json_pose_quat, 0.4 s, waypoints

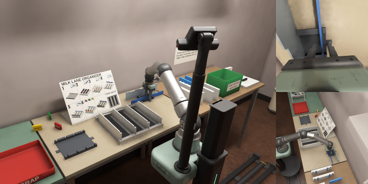R 665 -232 32, 0 0 -100, -100 0 0, 40. Base. Camera -599 903 917, 70 -56 -45, -61 -79 5
{"arm": {"position": [0.665, -0.232, 0.032], "rotation": [0.000, 0.708, -0.706, 0.000], "gripper": 0.040}, "base": [0.000, 0.000, 0.000]}

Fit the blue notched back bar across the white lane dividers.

{"arm": {"position": [0.665, -0.232, 0.030], "gripper": 0.000}}
